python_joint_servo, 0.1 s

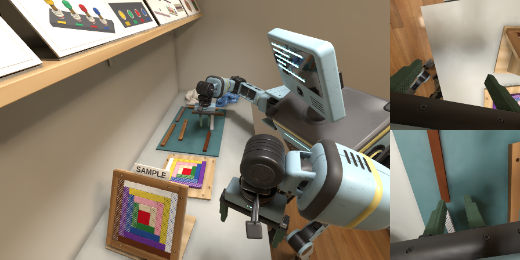R joints 122 91 -72 121 -82 102 -31, 385 -457 86, 2 0 -100, 88 -48 1, 31. L joints 159 31 -106 77 -63 99 80, 580 210 226, 0 -1 -100, 60 -80 0, 110. Torso joints 260. Base. Camera 779 404 666, -30 -78 -55, -92 38 -3
right.servo_j([2.132, 1.596, -1.249, 2.118, -1.440, 1.772, -0.535])
right.gripper.move(0.031)
left.servo_j([2.781, 0.543, -1.850, 1.336, -1.093, 1.721, 1.403])
left.gripper.move(0.110)
torso.move(0.260)
base.move(0.000, 0.000, 0.000)

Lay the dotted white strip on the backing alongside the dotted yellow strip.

right.servo_j([2.181, 1.775, -1.308, 2.164, -1.429, 1.770, -0.674])
left.servo_j([2.783, 0.541, -1.849, 1.334, -1.092, 1.724, 1.402])
torso.move(0.259)
